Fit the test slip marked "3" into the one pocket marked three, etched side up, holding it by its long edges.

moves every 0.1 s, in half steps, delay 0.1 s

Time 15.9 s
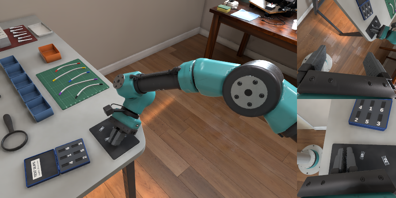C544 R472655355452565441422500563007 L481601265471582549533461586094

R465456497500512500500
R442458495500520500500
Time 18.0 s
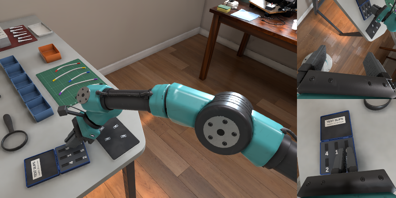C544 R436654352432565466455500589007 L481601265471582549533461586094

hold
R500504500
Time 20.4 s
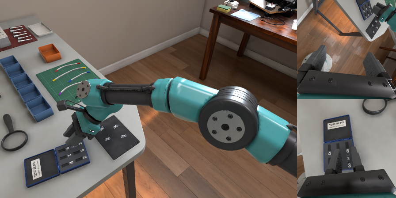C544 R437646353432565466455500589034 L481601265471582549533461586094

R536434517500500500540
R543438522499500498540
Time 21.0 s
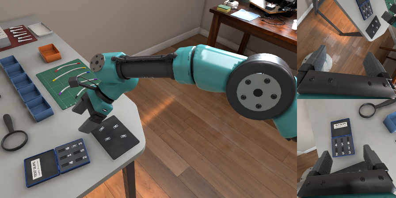C544 R448629359432565466455500590088 L481601265471582549533461586094

hold
hold
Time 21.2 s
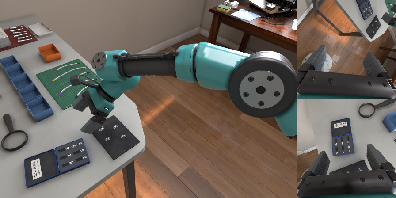C544 R449629359432565466455500589094 L481601265471582549533461586094

hold
hold
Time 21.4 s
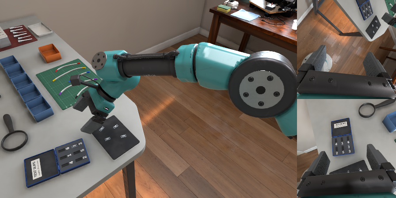C544 R449629359432565466455500589094 L481601265471582549533461586094

hold
hold
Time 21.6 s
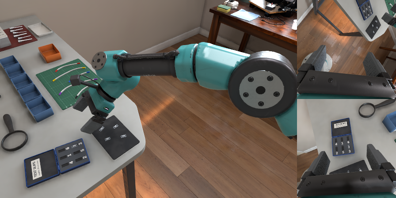C544 R449629359432565466455500589094 L481601265471582549533461586094

hold
hold
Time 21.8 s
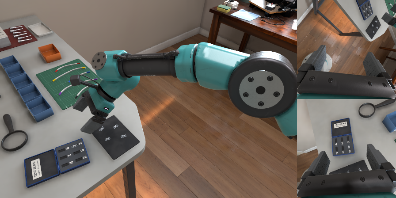C544 R449629359432565466455500589094 L481601265471582549533461586094

done
